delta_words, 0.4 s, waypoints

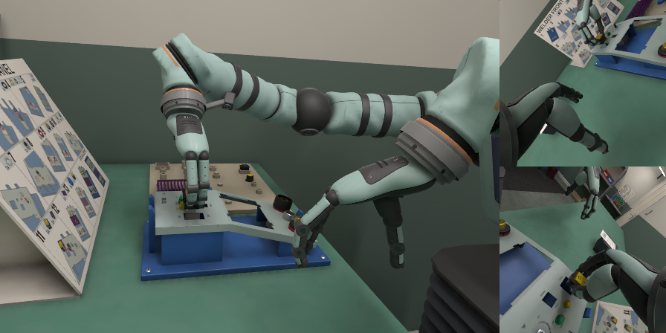R -66 199 492, 0 100 0, 24 0 -97, 17, tips 13 25 104, 20 55 105, 6 55 105. L 114 190 332, 0 100 0, 100 0 -2, 81, tips 13 10 103, 17 -88 105, 3 -88 105. Base. Camera 294, 2 29 96, 100 -7 0

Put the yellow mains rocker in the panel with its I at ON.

R down 1 away 1 ccw 1 close 14t502515495i499491498m499492497 L right 0t500501500i500500500m500500500
